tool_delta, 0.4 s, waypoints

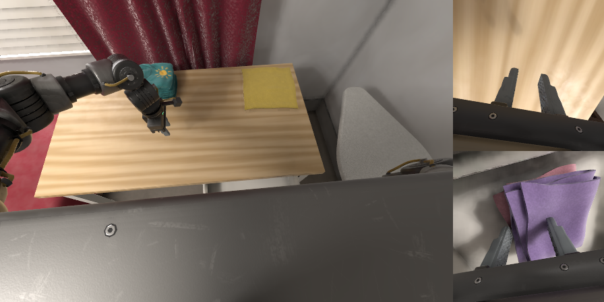R 187 860 102, -34 94 4, -94 -34 -9, 53. L -233 674 394, 6 100 4, 10 3 -99, 32. Base. Camera 1615, 0 91 40, 100 0 0

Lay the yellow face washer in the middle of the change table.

R500494497512499498507 L500500500 B500500500
